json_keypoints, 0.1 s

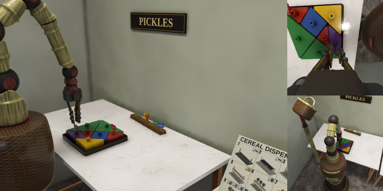R 373 -52 146, 1 0 -100, -96 28 -1, 16. Base. Camera -617 -1189 757, 79 53 -31, 56 -83 -1
{"arm": {"points": [371.3, -52.1, 265.7, 389.9, -57.3, 145.9, 355.4, -47.2, 145.5]}, "base": [0.0, 0.0, 0.000]}

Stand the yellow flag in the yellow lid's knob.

{"arm": {"points": [395.8, -61.2, 266.4, 414.5, -65.8, 146.6, 379.6, -57.0, 146.2]}, "base": [0.0, 0.2, 0.000]}
